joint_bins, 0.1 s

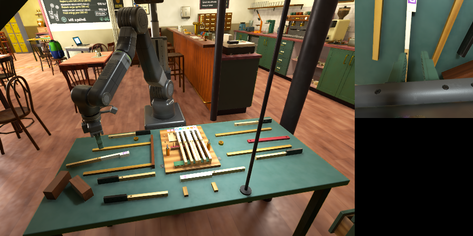R joints 31 36 86 0 58 40, 449 -307 851, 0 1 -100, 95 33 0, 24. Torso joints 355. Base. Camera 1131 -67 1323, -86 13 -49, 16 99 -3

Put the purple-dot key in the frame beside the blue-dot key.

134 133 122 128 129 130 56 128 128 128 128
